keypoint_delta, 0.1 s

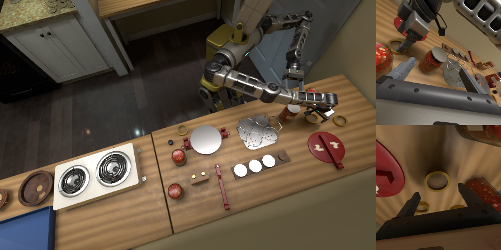R 670 972 514, 25 96 15, -52 0 85, 94. L 531 877 620, -4 41 -91, -91 -39 -13, 110. Base. Camera 1030, -8 89 44, 100 9 0

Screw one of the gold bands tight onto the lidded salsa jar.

R500500500500499500500499500 L499551491489500507508442473
